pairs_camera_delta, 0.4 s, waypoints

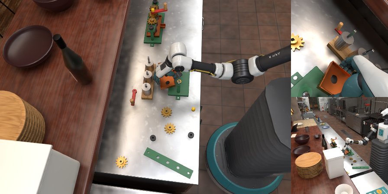R 116 -90 1194, 33 40 85, -94 22 26, 74, tips 16 3 125, 21 92 125, 4 92 125, -12 92 122, -28 89 109. Base. Camera 1078, -11 -44 -89

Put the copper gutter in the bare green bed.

position x=+11 y=-16 z=-22 rotation rx=+1.5 ry=-6.6 rz=+12.7 grip=-15 thumb thumb_x=+0 thumb_y=+38 thumb_z=-5 index index_x=-1 index_y=-20 index_z=-1 middle middle_x=+0 middle_y=-11 middle_z=-1 ring ring_x=+0 ring_y=-5 ring_z=+0 little little_x=+0 little_y=+1 little_z=+0 | base forward=+0 left=+0 turn_left=+0.0
